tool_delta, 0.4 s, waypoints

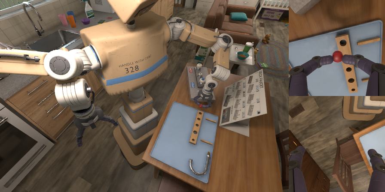R -190 499 243, 0 100 0, 83 0 56, 126, tips 0 -74 146, 0 74 147. L 383 805 592, 1 100 -1, 80 -1 -61, 15, tips 0 18 131, 0 -14 131. Base. Camera 1663, -2 76 65, 100 2 0

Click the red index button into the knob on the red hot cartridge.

R500501500500500500500t500500500i500500500 L644434475501500508485t500487492i500519489 B500500500
